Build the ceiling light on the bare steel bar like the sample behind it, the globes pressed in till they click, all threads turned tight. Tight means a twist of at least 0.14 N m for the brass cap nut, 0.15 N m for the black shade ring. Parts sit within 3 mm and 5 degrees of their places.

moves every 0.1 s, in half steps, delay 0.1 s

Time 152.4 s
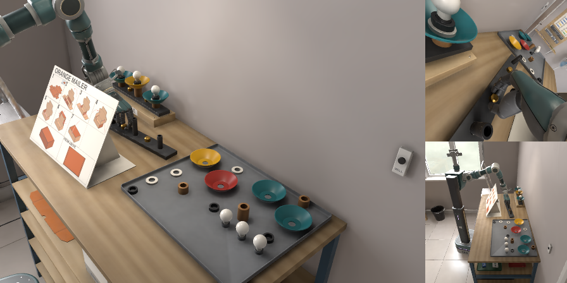C531 R421685590500600500587500450024t515527624i523566625m506566625r490540566l478540559e388563566

Rt500501500
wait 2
R497498497t500503500i500496500m500497500
Rt500505500i500495500m500495500
R497498497t500505500i500494500m500495500
R499498496501504499500t500501500i500499500m500499500
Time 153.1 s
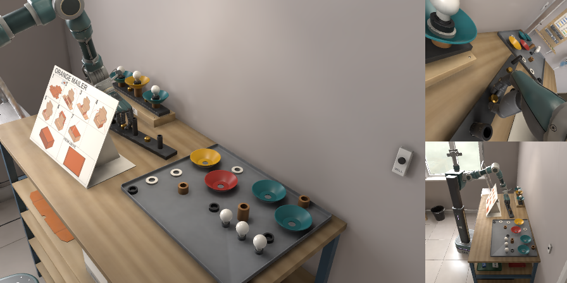C531 R421685590500600500587500450018t515529625i523562626m506563625r490540566l478540559e388563566

R499498496500520500500t500506498i500498499m500499499r500501499
R499498496500540500500t501514495i499494497m500496497r500500497l501500498
R500500497499568499500t502520493i499491497m500492496
R500498497499590499500m500493497r500500497l501500497
R500498497500602500500t503519494m500493498r500500497
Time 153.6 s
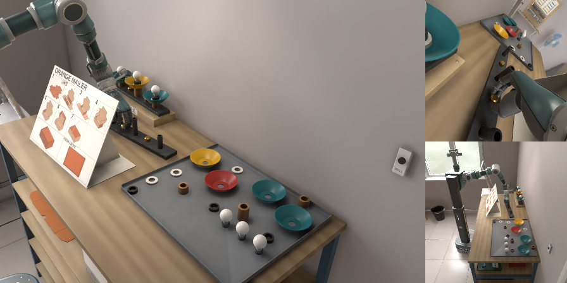C531 R421685590500600500563500422014t514532624i524560625m506561624r490540564l479540558e389567566

R500498497500604500500i498492497r500500497l500500498
R499498496500604500500t504518494m499492497r500500497l500500498
R499498496500606500500r500500497l500500498
R499498496500606500500
R499498496500604500500i499491497r500501497l500501498
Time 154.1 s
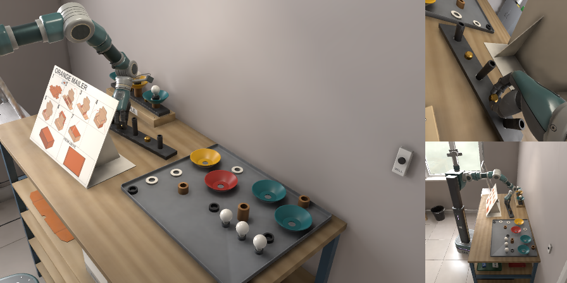C531 R421685589500600500473500404014t514532624i523560625m505561624r490540559l479540554e394580564

R497498497500602500500
R497498497500604500500
R497498497500604500500t504518494r499501499l500501498
R497498497500604500500
R496498499501604499500
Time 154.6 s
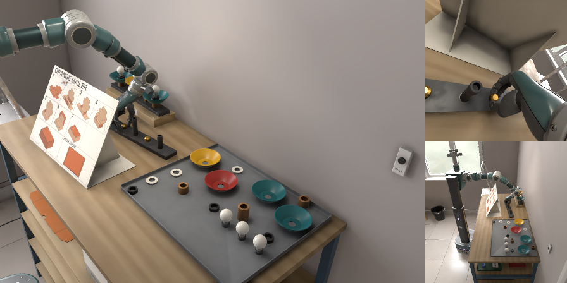C531 R421685589500600499406500466014t515532624i524560625m505561624r490541557l478541552e396585562

R496498499501604499500r500502499
R496498499503604500500
R497498500501600501500
R497496500500582500500
R497496500500556500500t502514496i498493498m500495498
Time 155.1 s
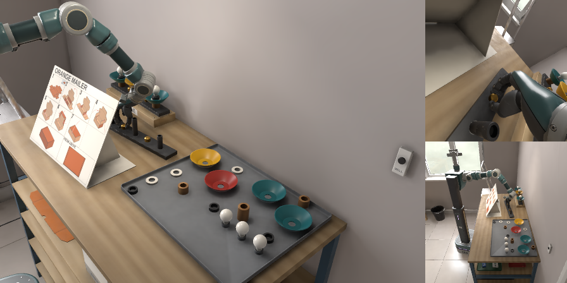C531 R421685589499600500416500555014t515532624i524560625m505561624r490543556l478541551e395576561

R497498500501528499500t501505499i499498499m500498499
R497498500501510499500t500499500i500501500m500501500
Rt500499500m500501500
Rt500498500i500502500m500502500
Rt500498500i500502500m500503500
Rt500495500i500506500m500506500r500499501l500499501
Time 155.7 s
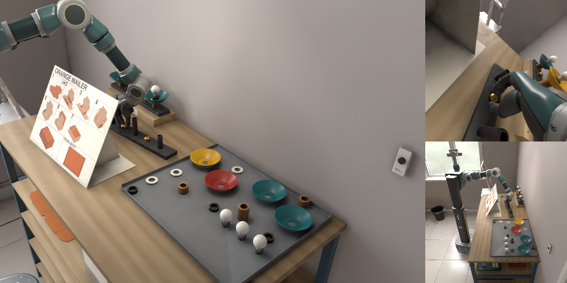C531 R421685589500600500428500570019t515529624i524563625m505562624r490543556l478541551e394572561

Ri500506500r500499502
Rm501504501r500498506l501498505
Rr500499504l501499504
Rr500497504
Rm500501500r500498503l500500502
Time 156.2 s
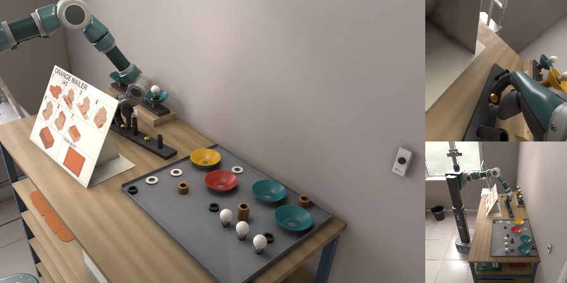C531 R421685589500600500428500569029t515525624i524569625m506568625r490541561l479539555e394572561

R499498499500496500500r500499503
R499498499500478500500r500500502l500500502
R499498499500456500500r500500502
R496500499500426500500r500501502l500500502
R496500499500402500500
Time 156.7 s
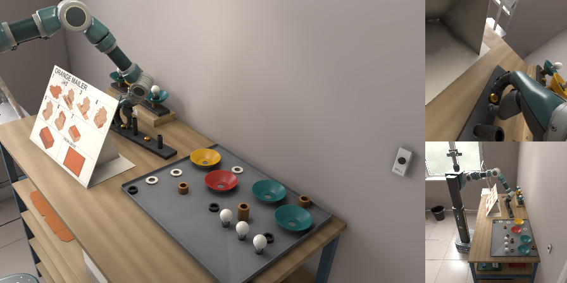C531 R421685589500600500418500557030t515525624i524569625m506569625r490539564l478540557e395574561

R499500499500390500500
R500498497500386500500l501500501
R499498496500386500500
R499498496500388500500
R499498496500388500500
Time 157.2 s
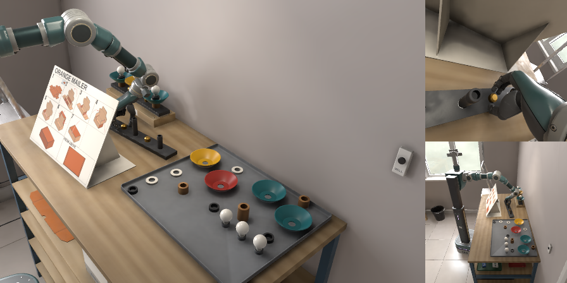C531 R421685589500600501407500464030t515524624i524569625m506569625r490540566l479539559e396584562

R499498496500386500500
R500498497501386499500
R499498499501386499500
R497498497500386497500
R499498496500388497500
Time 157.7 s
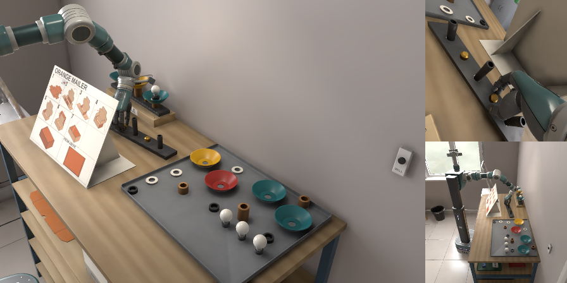C531 R421685589500600501483501401030t515524624i524569625m506569625r490540566l479539559e395580564

R501498496500388500500e478448515
R501498496500392500500t500503500i500498500m500497500
R497498497500412500500i500499500m500498500
R497498497500440500500t501509498i499496499m500496498r500500498l500500499
R500498497500470500500t500501500i499500500m500499500r500500501l500499500
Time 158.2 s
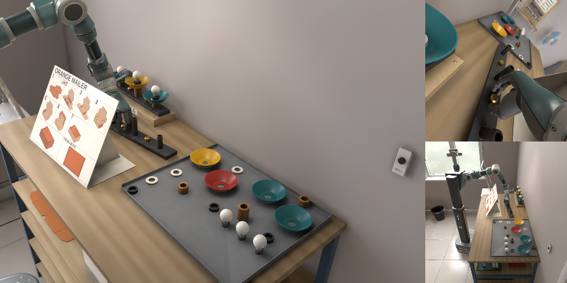C531 R421685590500600500571500430026t515526624i524568625m506568625r490540566l479539559e389566567

R500498497501490499500t501507498i500497499m500496499r500500499l500500499
R500498497t501512497i500494499m500494499r500500497l500500498
Rt502517495i499492498m500492497r500500497l501500497
Rt501512496i499495499m500496498r500500497l501501497
Rt502514495i499495499m500496498r500500497
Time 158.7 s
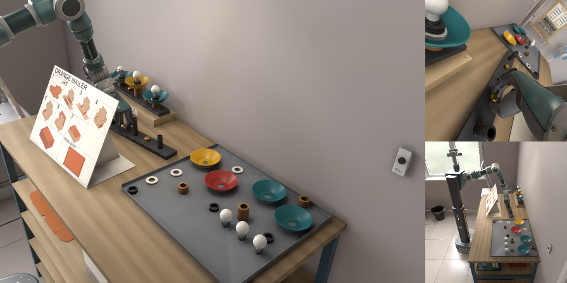C531 R421685590500600500581500441015t515533623i523563624m506562624r490540563l479539557e388564567

R504498496l500500498
Rt502515495i500493498m500494498r500500497l500500498
R504498496500504500500r500500497l500500498
R501498496500522500500t502516495i499493498l500501498
R501498496500544500500r500501498l500501498
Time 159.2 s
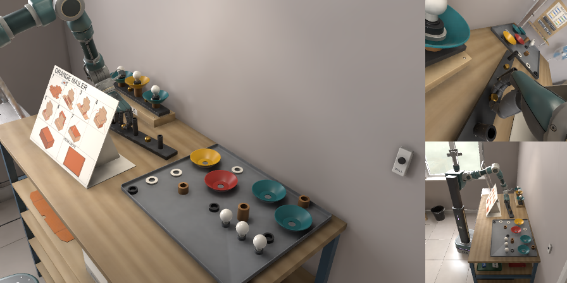C531 R421685590500600500579500439014t515533623i524562624m506561623r490540559l479540553e388564567

R501498496499576499500m499494498
R501498496499600499500
R499498496500614500500r499501499l500501499
R496498496500616500500
R496498496500616500500
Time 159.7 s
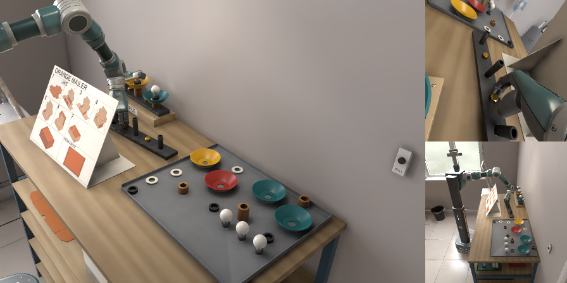C531 R422685590501600500513500401014t514533623i523562624m506561624r490541557l478542551e392574565

R496498496499616501500t503516495r500502499
R493498496500616503500
R493498496501616501500
R493498496500614500500
R494498497500614500500
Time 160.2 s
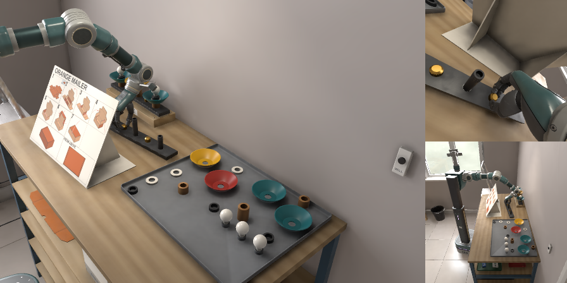C531 R421685589501600500415500448014t516533623i523562624m506560624r490543556l478542551e396584563

R493498499500614500500
R493498499501614501500
R492498500501614501500
R494498500500612500500
R494498500500590500500
